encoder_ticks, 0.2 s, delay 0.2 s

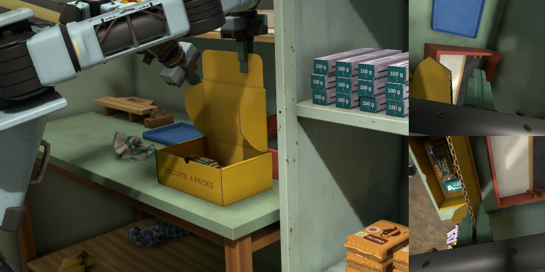R joints 125 8 -91 61 -79 98 -55, 583 -46 290, 0 -1 -100, 95 31 -1, 3. L joints 122 33 -104 116 51 -95 16, 550 185 217, 63 32 -70, 67 23 71, 0. Torso joints 444. Base. Camera -43 -1342 521, 35 90 -26, 92 -38 -6
3472,2141,1016,2737,1144,3160,1423,3,3436,2428,862,3369,2628,972,2225,0,444,0,0,2048

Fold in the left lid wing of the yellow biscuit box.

3473,2142,1016,2739,1144,3160,1424,0,3436,2429,858,3415,2629,947,2263,0,444,0,0,2048
